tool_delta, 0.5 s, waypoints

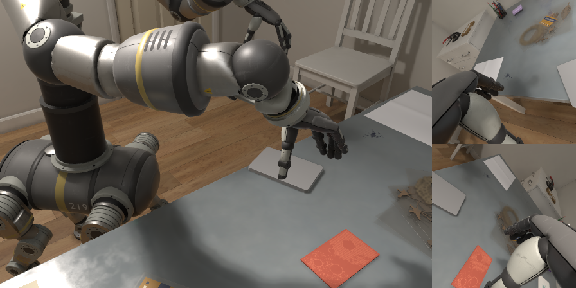R 144 360 474, 11 99 -12, 81 -1 59, 81, tips 13 -10 103, 18 89 104, 3 90 105, -11 90 102, -24 88 86. L 119 322 874, -2 100 0, -99 -2 15, 81, tips 13 10 103, 18 -89 104, 3 -89 105, -11 -90 102, -24 -88 86. Camera 559, 0 57 82, 100 0 0

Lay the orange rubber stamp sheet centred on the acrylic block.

R520498620500500500500 L500498622501499500500
